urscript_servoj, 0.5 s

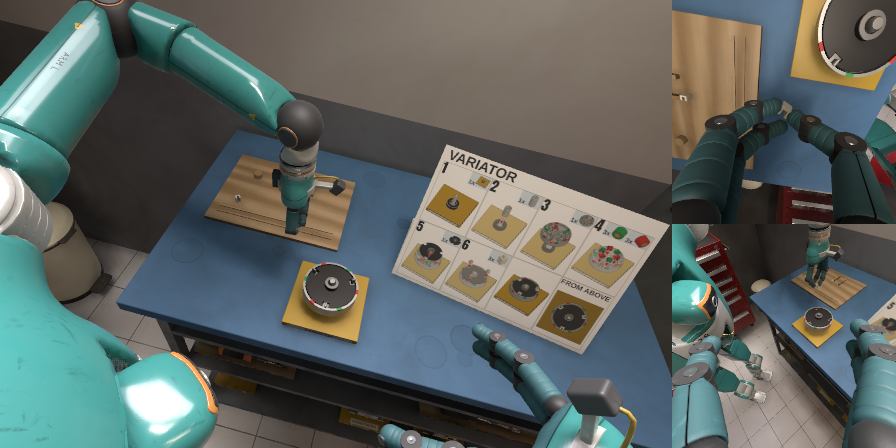R joints 63 52 -16 99 125 -90 50, 403 -97 330, -25 83 -50, 97 25 -5, 126, tips 0 -75 146, 12 74 147, -12 74 147. L joints 97 83 -90 116 -84 75 -71, 419 299 128, 5 3 -100, -54 -84 -5, 1, tips 0 12 144, 12 -10 147, -12 -3 144. Torso joints 481. Base. Camera 209 -135 687, 38 54 -75, 89 -44 14
servoj([1.1055, 0.9029, -0.2808, 1.7237, 2.1771, -1.5728, 0.8755]) # right
rq_move(0) # right
set_thumb([0.000, -0.075, 0.146]) # right
set_index([0.012, 0.074, 0.147]) # right
set_middle([-0.012, 0.074, 0.147]) # right
servoj([1.6877, 1.4452, -1.5667, 2.0183, -1.4649, 1.3144, -1.2322]) # left
rq_move(253) # left
set_thumb([0.000, 0.012, 0.144]) # left
set_index([0.012, -0.010, 0.147]) # left
set_middle([-0.012, -0.003, 0.144]) # left
set_torso([0.481])
set_base([0.000, 0.000, 0.0000])

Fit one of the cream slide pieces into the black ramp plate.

servoj([1.1074, 0.9039, -0.2799, 1.7265, 2.1774, -1.5714, 0.8783]) # right
servoj([1.6915, 1.2423, -1.5841, 2.0108, -1.5252, 1.2691, -1.1266]) # left
rq_move(255) # left
set_thumb([0.000, 0.006, 0.143]) # left
set_index([0.012, -0.001, 0.143]) # left
